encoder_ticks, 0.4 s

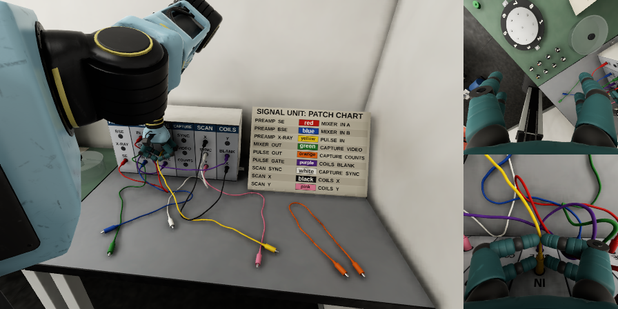R joints -64 138 23 90 116 -44 -30, 490 -341 95, 1 -1 -100, 55 83 0, 0, tips 19 -9 107, 19 8 107, -19 11 108, -19 -13 106. L joints 125 16 -124 70 -50 83 -32, 548 106 361, 0 0 -100, 29 -96 0, 112, tips 19 66 131, 19 -66 131, -19 -66 131, -19 66 131. Torso joints 771. Base. Camera -256 -198 520, 76 -44 -48, -49 -87 3
1315,3623,2312,3076,3364,1553,1708,0,19,-9,107,19,8,107,-19,11,108,-19,-13,106,3473,2233,635,2845,1474,2995,1684,112,19,66,131,19,-66,131,-19,-66,131,-19,66,131,771,0,0,2048

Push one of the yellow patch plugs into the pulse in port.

1328,3620,2310,3085,3363,1546,1711,30,19,-21,109,19,27,108,-19,22,109,-19,-21,109,3471,2232,635,2842,1474,2995,1682,112,19,66,131,19,-66,131,-19,-66,131,-19,66,131,771,0,0,2048
